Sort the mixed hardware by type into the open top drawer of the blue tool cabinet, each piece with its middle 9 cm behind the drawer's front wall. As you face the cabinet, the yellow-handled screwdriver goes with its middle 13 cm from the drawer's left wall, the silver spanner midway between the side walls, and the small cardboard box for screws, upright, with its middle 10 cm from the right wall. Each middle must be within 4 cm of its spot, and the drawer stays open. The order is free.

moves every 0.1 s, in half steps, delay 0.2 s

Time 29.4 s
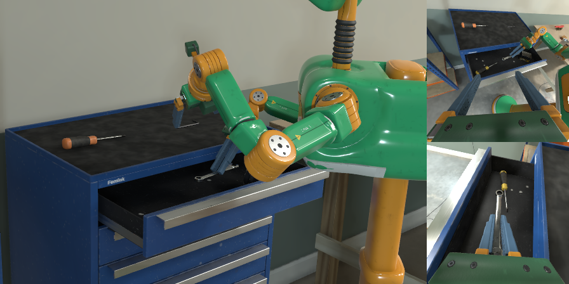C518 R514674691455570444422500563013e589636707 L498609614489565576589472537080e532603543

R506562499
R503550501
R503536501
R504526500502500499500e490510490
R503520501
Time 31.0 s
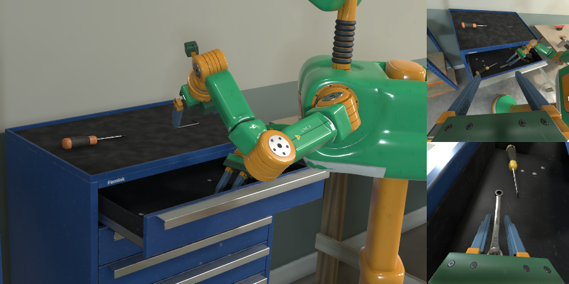C518 R515692691456571445421500562030e587640702 L497609614489565576589472537080e532603543

R501418497
R501406497
R501402497
R501400497e491482525
R501404497
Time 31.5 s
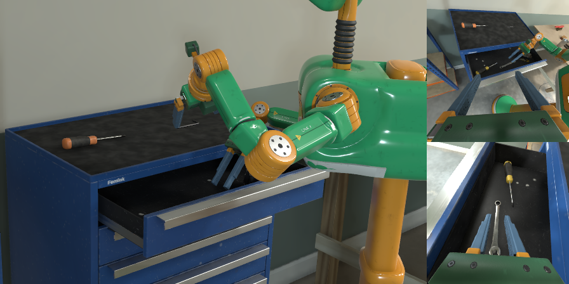C518 R515673691456572446422499562030e590634708 L498609614489564576589472537080e532603543

R500412496496498502540
R500428496496498502540
R501446497498500501538
R502468499498500501500
hold
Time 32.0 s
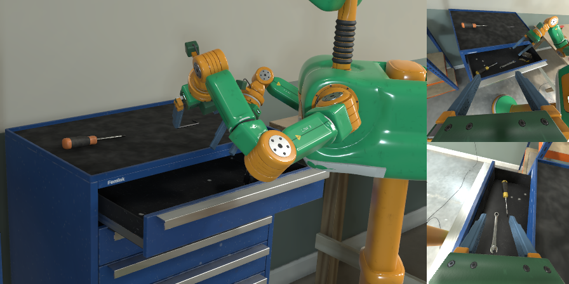C518 R515652691456571445422499562063e587630713 L498609614489564576589472537080e532603543

hold
hold
hold
hold
hold
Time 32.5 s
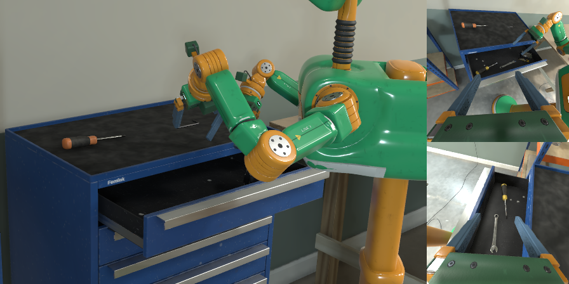C518 R515648691456571445422500562080e586629715 L498609614489565576589472537080e532603543

hold
hold
hold
hold
hold
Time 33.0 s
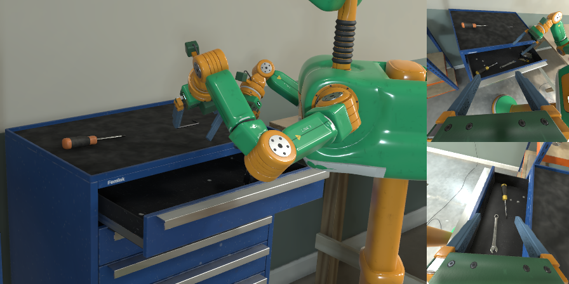C518 R515648691456571445422500562080e586629715 L498609614489565576589472537080e532603543

done
